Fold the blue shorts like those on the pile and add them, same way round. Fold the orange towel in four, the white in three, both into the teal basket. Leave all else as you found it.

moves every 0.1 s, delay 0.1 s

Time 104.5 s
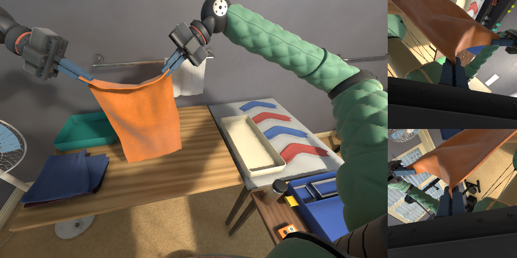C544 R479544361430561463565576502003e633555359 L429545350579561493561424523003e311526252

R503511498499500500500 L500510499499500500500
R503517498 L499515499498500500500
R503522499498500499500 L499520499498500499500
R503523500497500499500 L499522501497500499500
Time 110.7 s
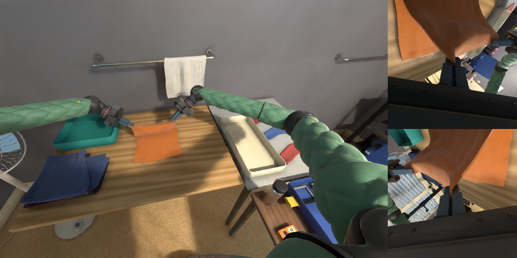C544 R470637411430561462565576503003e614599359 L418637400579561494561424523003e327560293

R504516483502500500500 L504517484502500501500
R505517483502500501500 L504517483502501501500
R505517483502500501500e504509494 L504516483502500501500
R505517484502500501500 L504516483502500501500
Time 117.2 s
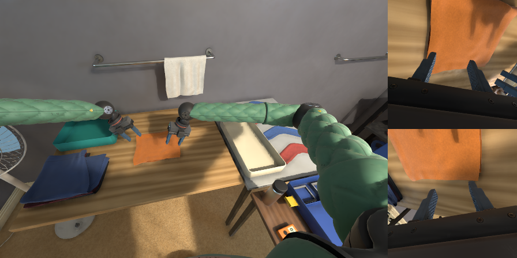C544 R471652384465593488591537521060e613588364 L420651397537593503592463516060e334539303

R480504496504501489500 L518503524499499512500
R482506497503501490500 L518507523499499511500
R481508497503501491500 L519509522499499510500
R481510498504501491500 L520511520499499510500
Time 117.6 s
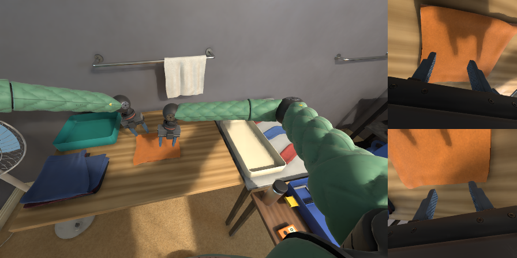C544 R462655383480598493596521521060e597586370 L428654408521598501596479518060e350535319

R483511497503501491500e462499510 L519512518499499509500e533519531
R482512497503501492500 L520513518500500509500e532524529
R482512498503501492500 L519514516500500509500
R484512498503500493500 L519512515500499508500
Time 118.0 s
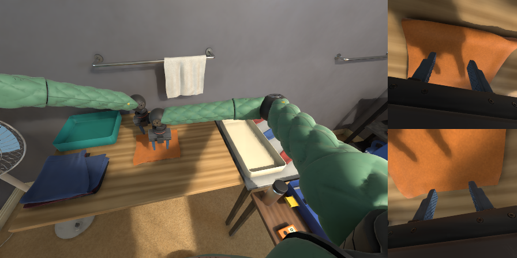C544 R454662382494600498598507520060e581585374 L436661416507600500598493519060e364540331

R488510498502500495500 L516512511500499506500
R492506498501501496500 L511508507500500504500
R496503498501501498500 L507504504500500503500
R498501498501500499500
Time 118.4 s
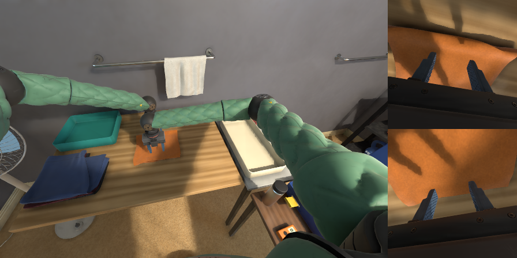C544 R449666381500600500598500519060e573586374 L441666419500600499598500520060e372542336

hold
hold
hold
R500502499 L501503499
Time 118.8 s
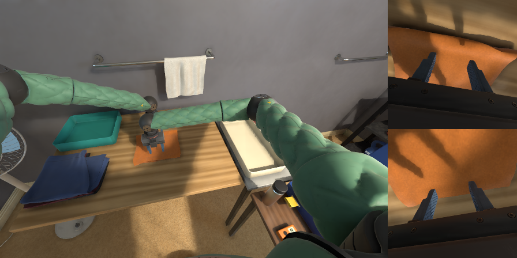C544 R449666382500600500598500520060e573586375 L441666420500600500598500520060e373542337

R500507499 L501508499
R499513499 L501513499
R498516498500500501500 L500515499501500500500
R499514498 L500514499
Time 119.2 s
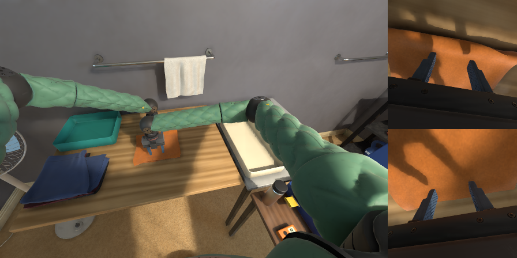C544 R448672381500600500598500520060e572590374 L441672420500600500598500520060e373545338

R500509498 L500509499e504521503
R500503498e495503500 L501503499e502519502
L501500498e503514502
hold
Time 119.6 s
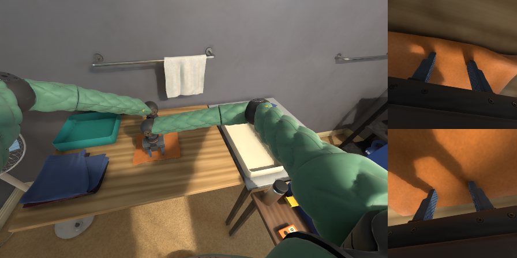C544 R448674381499600500598501520060e571590374 L441674420500600500598500520060e373548337

R501500499
hold
hold
L500500499
R501500499 L500501499
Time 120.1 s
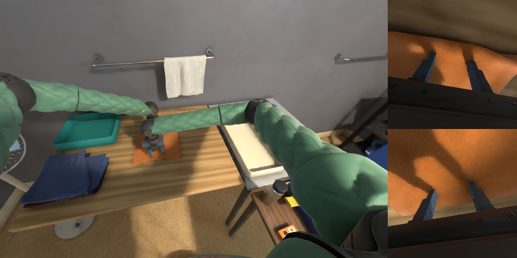C544 R448674381500600500598500520060e571590374 L441674420500600500598500520060e373548337

R501502499 L501501499
R500502499 L501502499
R500502499
hold
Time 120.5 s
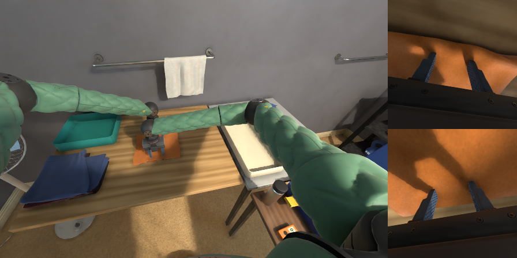C544 R448675381500600500598500520060e571591374 L441675420500600500598500520060e373549338

hold
L501502499
R501502499
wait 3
R501502499500500500493 L501501499500500500493
hold
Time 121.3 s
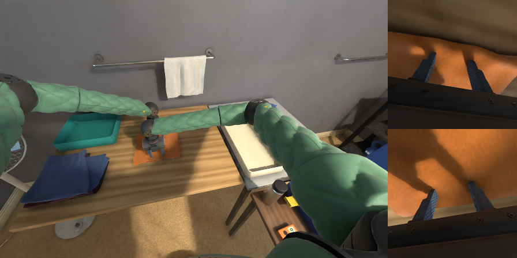C544 R448675382500600500598500520060e571591374 L441675420500600500598500520060e373549338

R501501499500500500493 L500502499500500500493
R501501499500500500493 L500502499500500500493
R501502499 L500501499
R501502499500500500493 L500501499500500500493
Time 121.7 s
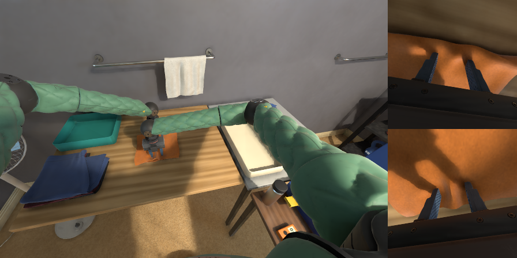C544 R448675382500600500598500520047e571591374 L441675420500600500598500520047e373549338

hold
R501502499500500500493 L501502499500500500493
hold
R501502499500500500493 L500501499500499500493
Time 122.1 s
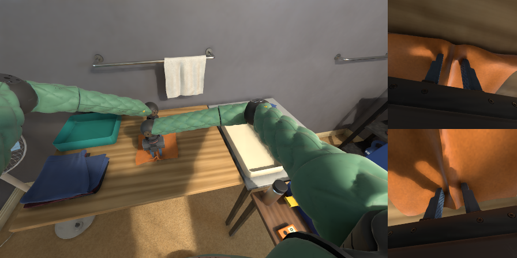C544 R448675382500600500598500520034e571591374 L441675420500600500598500519034e373549338

hold
R501502499500500500493 L500502499500500500493
L500501499
R501502499500500500493 L500501499500500500493
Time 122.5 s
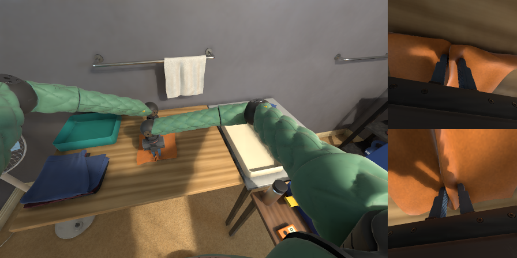C544 R448675382500600500598500520021e570591374 L441675420501600500598499520022e373549338

hold
R501502499500500500494 L500502499500500501493
hold
R500502499500500500496 L500502499500500500496
